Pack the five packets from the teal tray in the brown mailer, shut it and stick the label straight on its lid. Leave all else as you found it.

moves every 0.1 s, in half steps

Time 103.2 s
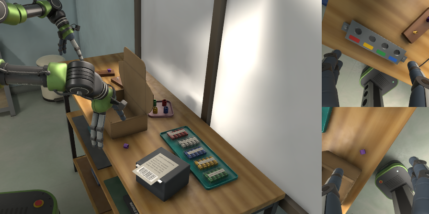C531 R466651456513599504456509411126t500425646i512574647m488574647e368579427 L396651614509599506578497437126t500575645i512426647m488426647e345579543

R498498499t500501500i500499500m500499500 L498498499t500499500i500501500m500501500
R503494488500498500500t500509500i500491500m500491500 L501496494503504499500t500491500i500509500m500509500
R512488473498492499500t500512500i500488500m500488500 L506490487505510498500t500488500i500512500m500512500
R527476446496486498500t500511500i500489500m500489500 L513482477512520499500t500489500i500511500m500511500
R540466422494480499500t500510499i500490499m500490499 L521474468516528499500t500489500i500511500m500511500
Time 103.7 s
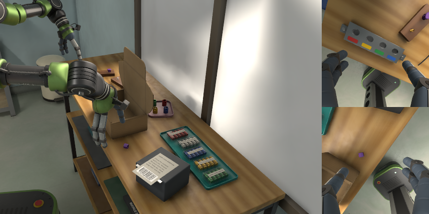C531 R469648452513599504460508409107t500437646i512561647m488561647e369579427 L398649612510599509574499432107t500563646i512438647m488438647e344580542

R552456401494474499500t500511500i500489500m500489500 L528468458521536498500t500489500i500511500m500511500
R560452389494470499500t500511500i500489500m500489500 L532466453523540497500t500489500i500511500m500511500
R563448381492468498500t500512500i500488500m500488500 L533462451524544496500t500489500i500511500m500511500
R564446380491468500500t500511500i500489500m500489500 L531462451524544496500t500489500i500511500m500511500
R563446377491468500500t500511500i500489500m500489500 L531462451524544496500t500489500i500511500m500511500
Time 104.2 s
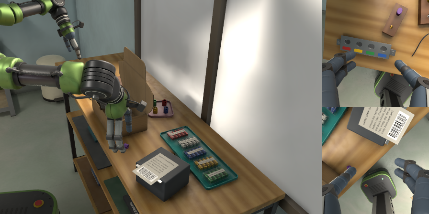C531 R481639430513599501480504402073t500454646i512545647m488545647e383576423 L404642603516596521552510415074t500546646i512455647m488455647e341580534

R562444379491468500500t500511500i500488500m500488500 L531462451524544496500t500489500i500511500m500511500
R562444379491468500500t500512500i500488500m500488500 L532464449524546496500t500489500i500512500m500512500
R564444380492468498500t500505499i500496499m500496499 L531462451524546496500t500499500i500501500m500501500
R563446381492468498500t500516497i500488498m500488498 L532464449524544496500t500490498i500508499m500508499
R559448386492470498500t500505499i500496499m500496499 L531462451526544496500t500495500i500504500m500504500
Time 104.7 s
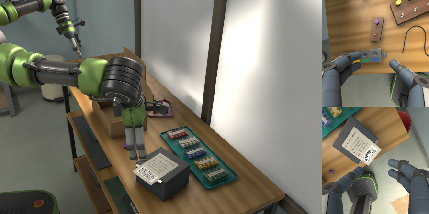C531 R494629406514599499502499400043t500470644i512530646m488530646e402568414 L411635594527591531525524406051t500534645i512466647m488466647e336579528

R552454401491474500500t500515497i500488498m500488498 L530464450526544496500t500490498i500508499m500508499
R540462422494478499500t500495501i500503501m500503501 L530462450524544496500t500479494i500517496m500517496
R526474448496486500500 L529464452524544496500t500501500i500501500m500501500
R512484473 L529464452525544494500
Rt500496501 L526464453525546494500
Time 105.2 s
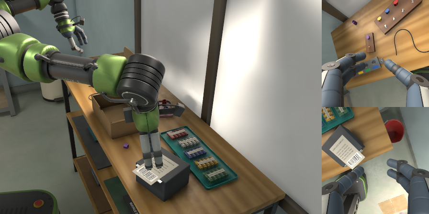C531 R501623393514599497514496401046t500468645i512531646m488531646e414559406 L418628584539584537497541409039t500529645i512472646m488472646e330579525

R499494497498498499500i500501500m500501500 L524464452525546494500
L524464452524544496500
L524464452524544496500
L524464452524544496500
L522464453525544494500
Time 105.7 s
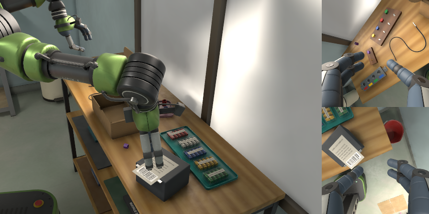C531 R501623392514599497515495401047t500467645i512532646m488532646e415558406 L424620574553577536472556422044t500532645i512470646m488470646e325578525

L520466452525544494500
L520464452525544494500
L519464454524544496500
L519464454526544496500
L517466453526544496500
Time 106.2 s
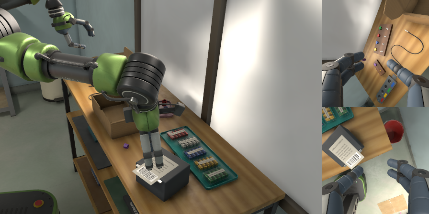C531 R501623392514599497515495401047t500467645i512532646m488532646e415558406 L428613564566569530454569445044t500532645i512470646m488470646e320577526

L517466453525546494500
L515466452525546494500
L515466452525544494500
R497498501 L514466454524544496500
L514468456524542496500
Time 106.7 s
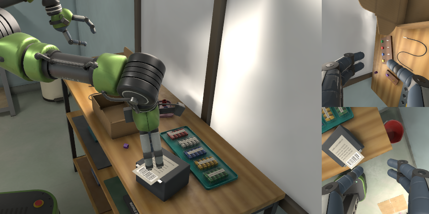C531 R501623392514599497515495401047t500467645i512532646m488532646e415558406 L432606554576562520443578474044t500532645i512470646m488470646e317576529

L511472461521536497500
L508478468517530497500
L505484478510520498500
hold
hold
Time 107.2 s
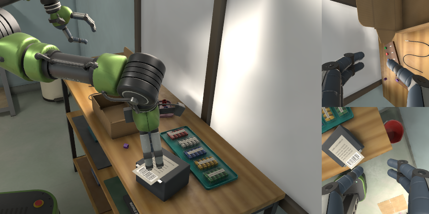C531 R501623392514599497515495401047t500467645i512532646m488532646e415558406 L434603549580559512442581490044t500532645i512470646m488470646e317576531

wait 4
L497498503
R497496503
L495498502
hold
hold
hold
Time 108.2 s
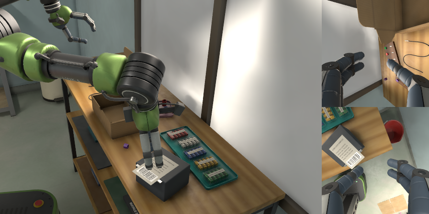C531 R501623393514599497515495401047t500467645i512532646m488532646e414559406 L434603549580559512442581490044t500532645i512470646m488470646e316576531

B501499502
B505493511
B512483526
B520472543
B527464555
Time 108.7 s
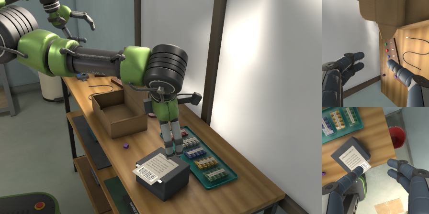C531 R515622403515599498524494403047t500467645i512532646m488532646e425558406 L433603552578559520443581485044t500532645i512470646m488470646e319576524

R506508492 L508500493502500501500 B531459563
B532458564
B529461561
B524468552
B518477538
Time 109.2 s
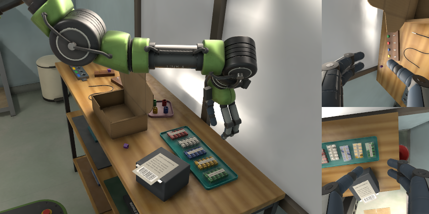C531 R548624427514599502545495411047t500467645i512532646m488532646e459559412 L436603555572559537447581473044t500532645i512470646m488470646e328576503

B510488520
hold
hold
hold
hold
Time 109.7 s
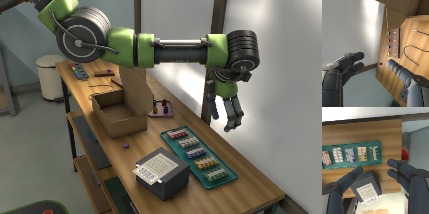C531 R549622431515599502547495412047t500467645i512532646m488532646e463559414 L433602556571559538448581472044t500532645i512470646m488470646e329576500

hold
hold
hold
hold
hold
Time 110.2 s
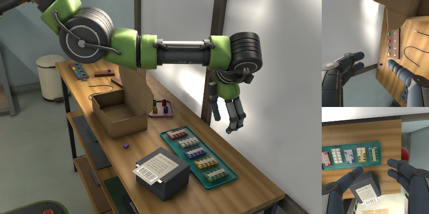C531 R550623430514599502547495412047t500467645i512532646m488532646e464559414 L435603556571559538448581472044t500532645i512470646m488470646e330576500

hold
R497504501e504504502 L497506501e504508502
R500520500e504518502 L500520500e504522502
R500536500e502536501 L500538500e504538502
R497552501e502548501 L500552500e502550501
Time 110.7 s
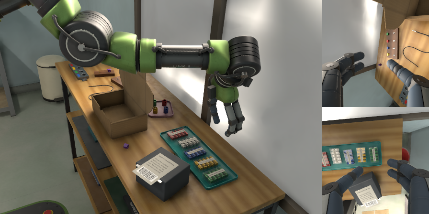C531 R550627430514599502547495412047t500467645i512532646m488532646e464561414 L435606556571559538448581472044t500532645i512470646m488470646e330579500

R497564501e502552501 L497566501e498554499
R496564500e502554501 L496566500e498556499
R497560501e502554501 L496562500e500556500
R498554499e502554501 L497556501e502558501
R498552499e502554501 L497554501e504558502
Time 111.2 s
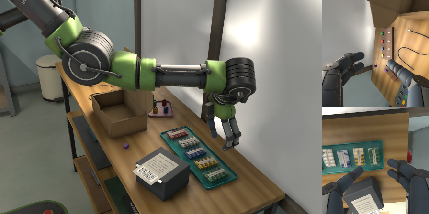C531 R550639430514599502547495412047t500467645i512532646m488532646e464572414 L435619556571559538448581472044t500532645i512470646m488470646e330590500

R498554499e502554501 L497556501e502558501
R497552501e502556501 L498554499e502558501
R497554501e502556501 L498556499e502558501
R497554501e502556501 L498556499e502558501
R497554501e502556501 L497554501e504558502
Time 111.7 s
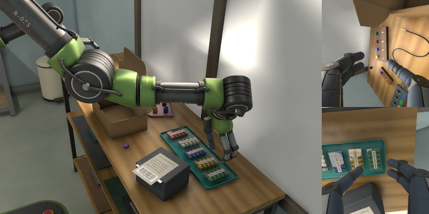C531 R550650430514599502547495412047t500467645i512532646m488532646e464583414 L435630556571559538448581472044t500532645i512470646m488470646e330601500

R497544501e502556501 L497546501e505558502
R497530501e500544500 L497530501e505546502
hold
hold
R498500499
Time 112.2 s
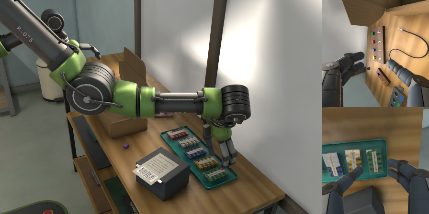C531 R550655431514599502547495412047t500467645i512532646m488532646e464591414 L435635556571559538448581472044t500532645i512470646m488470646e330609500

hold
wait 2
R495502498
R492506494
R494518493
R498526495
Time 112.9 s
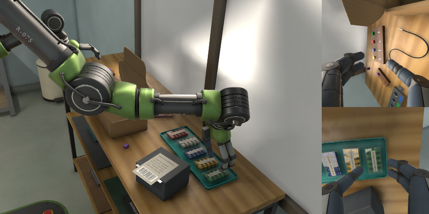C531 R549657430514599502547495412047t500467645i512532646m488532646e463591414 L435635556571559538448581472044t500532645i512470646m488470646e330609500

R499522497500502500500
hold
R497504501
hold
hold
hold
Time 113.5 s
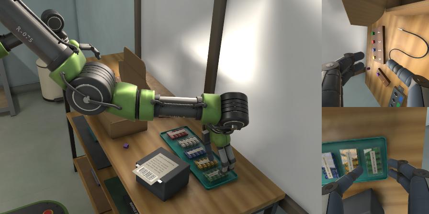C531 R549660429514599502546495411047t500467645i512532646m488532646e464591414 L435635556571559538448581472044t500532645i512470646m488470646e330609500

R499510502500498500500
R502520501500496500500
R502530501500494500500
R502532501500494500500
R499530502
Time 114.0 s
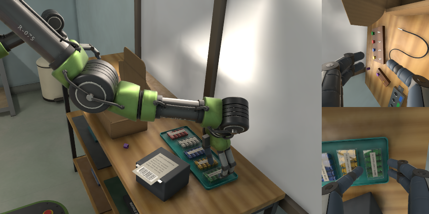C531 R550664430514599502548495412047t500467645i512532646m488532646e466589414 L435635556571559538448581472044t500532645i512470646m488470646e330609500

R499522502
R491514509
R489506515
hold
R495500506
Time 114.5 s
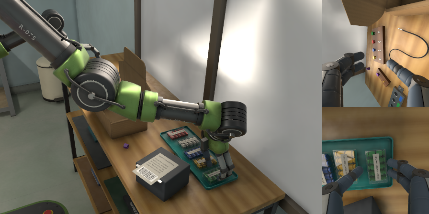C531 R549667431514599502549495413047t500467645i512532646m488532646e466589415 L435635556571559538448581472044t500532645i512470646m488470646e330609500

R497504501
R498510499
hold
hold
hold
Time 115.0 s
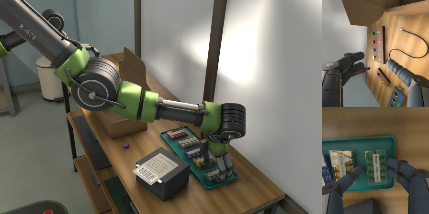C531 R549669431514599502549495413047t500467645i512532646m488532646e467589415 L435635556571559538448581472044t500532645i512470646m488470646e330609500

hold
Rt500504500i500496500m500496500
Rt500505500i500495500m500495500
Rt500505500
Ri500498500m500498500
Rt500505498i500496499m500496499
Rt500506498i500495499m500495499
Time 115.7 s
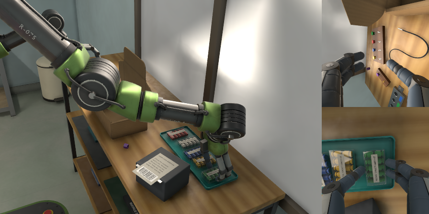C531 R549669431514599502549495413039t500472645i512528647m488528647e467589415 L435635556571559538448581472044t500532645i512470646m488470646e330609500

R497496501t500507498i500494499m500494499
R495478502t500506499
R490458507501500498500
R469436519502500496500
R444422536502502492500
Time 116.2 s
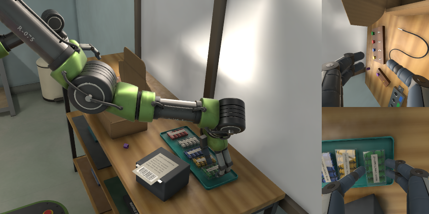C531 R548664432515599503549495413038t500472645i512527646m488527646e463592415 L435635556571559538448581472044t500532645i512470646m488470646e330609500

R417420552502502490500
R398424565505504489500
R385434569506504487500
R377442571506504487500
R374450570505502489500
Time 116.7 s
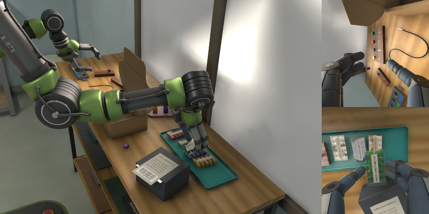C531 R530650444523597505546493412038t500472645i512527646m488527646e440605418 L435635556571559538448581472044t500532645i512470646m488470646e330609500

R372456569507502490500
R372464569506502492500
R370470568505502494500
R371480571505500494500
R371486575
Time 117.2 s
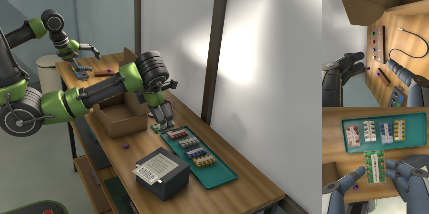C531 R505643458529595507545493411038t500472645i512527647m488527646e416612418 L435635556571559538448581472044t500532645i512470646m488470646e330609500

R377494582504498495500
R382498589
R392500598
R399502606504500500500
R409502612
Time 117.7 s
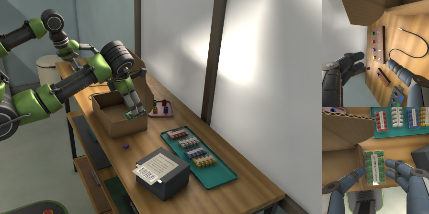C531 R482642477531595509545493411038t500472645i512527647m488527646e402612413 L435635556571559538448581472044t500532645i512470646m488470646e330609500

R416504618502498501500
R423502625501498503500
R428504628500498504500
R434508626500498504500
R439514619500498504500
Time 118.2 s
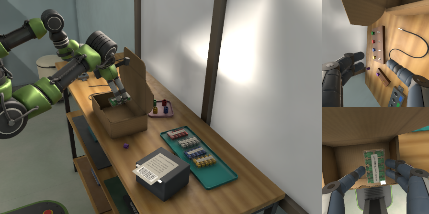C531 R467643501530595509546494411038t500472645i512527647m488527646e406612416 L435635556571559538448581472044t500532645i512470646m488470646e330609500

R452520595500498504500
R467526568
R481520537501500503500
hold
hold
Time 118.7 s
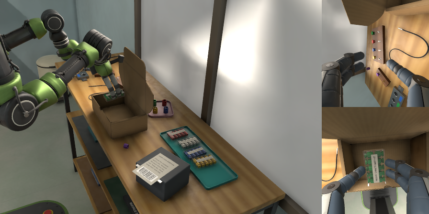C531 R460647515528596508546495411038t500472645i512527647m488527646e409612423 L435635556571559538448581472044t500532645i512470646m488470646e330609500

hold
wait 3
R499500497
R500500496
hold
hold
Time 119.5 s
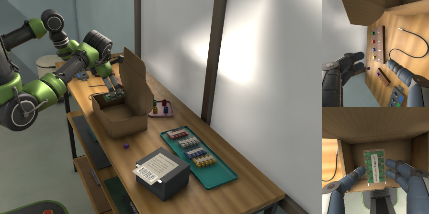C531 R461648515527596509546495411038t500472645i512527647m488527646e409612422 L435635556571559538448581472044t500532645i512470646m488470646e330609500

hold
R502516501
R505534502
R509556504
R512568503
R512574503
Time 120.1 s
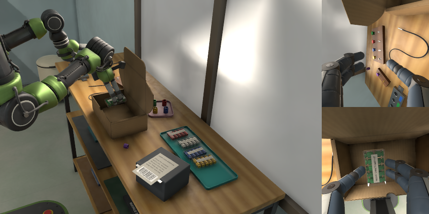C531 R462655515527596509546495411038t500472645i512527647m488527646e409612423 L435635556571559538448581472044t500532645i512470646m488470646e330609500

R512570503
R508558502
R506546501
R502528501
hold
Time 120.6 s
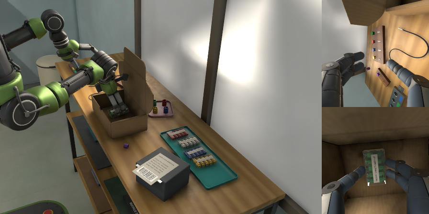C531 R464667516527596509546495411038t500472645i512527647m488527646e410612423 L435635556571559538448581472044t500532645i512470646m488470646e330609500

hold
hold
hold
Rt500503499i500497499m500497499
Rt500500501i500499500m500499500
Rt500498500i500502500m500502500
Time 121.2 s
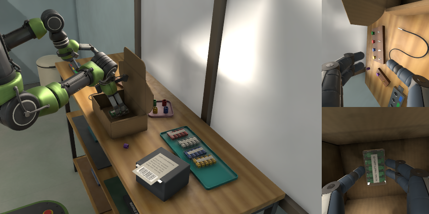C531 R464667516527596509546495411039t500471646i512527647m488528646e410612423 L435635556571559538448581472044t500532645i512470646m488470646e330609500

Rt500497500i500503500m500503500
Rt500497499i500505500m500505500
Rt500496500i500505500m500505500
Rt500496500i500504500
hold
hold
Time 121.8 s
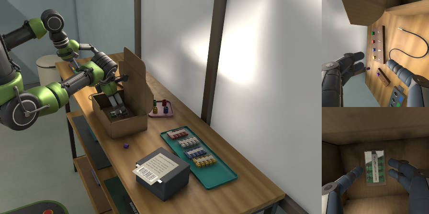C531 R464667516527596509546495411051t500466645i512533647m488533646e410612423 L435635556571559538448581472044t500532645i512470646m488470646e330609500

hold
R499488497
R495468496
R497444483501500498500
R499420464502502496500
R512414435503504493500
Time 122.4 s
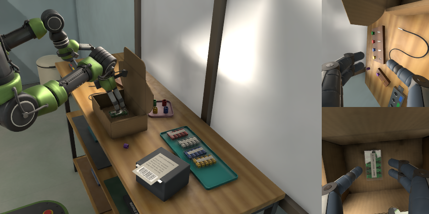C531 R464660514528596509546495411051t500465645i512534647m488533646e409612421 L435635556571559538448581472044t500532645i512470646m488470646e330609500

R529422408507506490500
R546440385508506488500
R559454375508506488500
R571468374507506490500
R581476376
